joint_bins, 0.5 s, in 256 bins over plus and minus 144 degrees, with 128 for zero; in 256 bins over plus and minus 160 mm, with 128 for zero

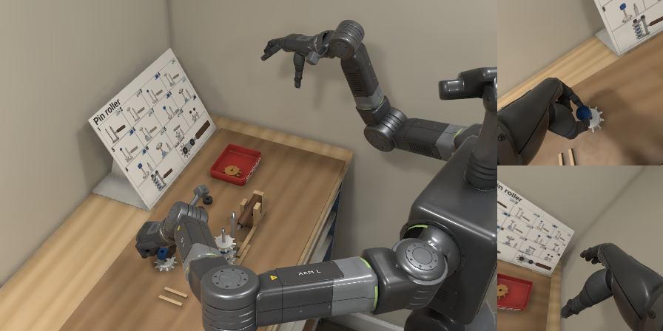R joints 67 13 -17 100 14 -102 19, 598 -182 331, 38 -1 -92, 92 0 38, 96, tips 15 -12 123, 21 106 124, 4 106 125, -13 107 122, -28 104 102. L joints 100 55 -114 93 61 -46 71, 580 316 60, 5 -15 -99, -96 -26 0, 13, tips 14 -27 124, 15 -65 125, 6 -44 69, -10 -40 61, -21 -40 55. Torso joints 318. Base. Camera -148 914 1100, 47 -61 -64, -78 -62 1

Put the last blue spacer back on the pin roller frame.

128 128 128 128 128 128 128 255 128 128 128 128 128 128 128 128 128 128 128 128 128 128 128 139 130 131 133 136 118 124 0 128 128 128 128 128 128 128 128 125 128 127 125 128 128 127 128 128 128 128
